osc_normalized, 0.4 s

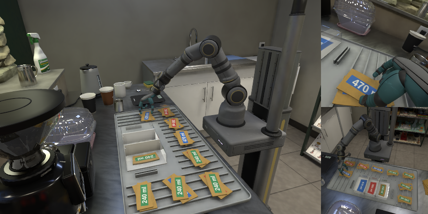R 486 -164 39, 9 40 -91, 97 -24 -1, 31, tips 12 9 105, 13 70 105, 5 37 62. Base. Camera 632 835 509, -20 -89 -40, -97 24 -3

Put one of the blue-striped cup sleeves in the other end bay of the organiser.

[-0.003, 0.012, -0.067, -0.003, -0.003, -0.018, 0.23, 0.000, 0.000, 0.000, 0.000, 0.000, 0.000, 0.000, 0.000, 0.000, 0.000, 0.000, 0.000]
